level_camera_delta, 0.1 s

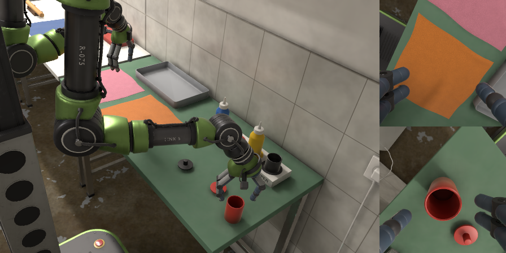R 195 745 690, 0 100 0, -100 0 4, 73, tips 0 -45 145, 12 45 146, -12 45 146. L -211 623 1229, 0 100 0, 46 0 89, 77, tips 0 48 146, 12 -47 147, -12 -47 147. Base. Camera 845, 5 59 80, 100 -8 0

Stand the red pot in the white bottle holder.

R501527500500500500490t500505500i500494500m500495500 L500500500500500500501t500500500i500500500m500500500 B500500500
